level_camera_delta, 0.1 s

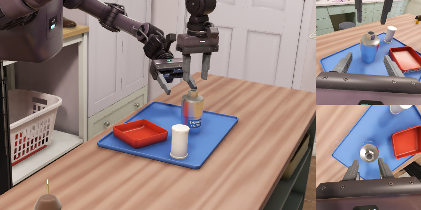R 128 418 1403, 0 100 0, -90 0 -43, 48. L 93 482 1479, 39 39 -84, -91 0 -42, 78. Base. Camera 591, 2 34 94, 100 -5 0

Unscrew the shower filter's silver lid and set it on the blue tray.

R500500500500500500500 L500500500500500500500
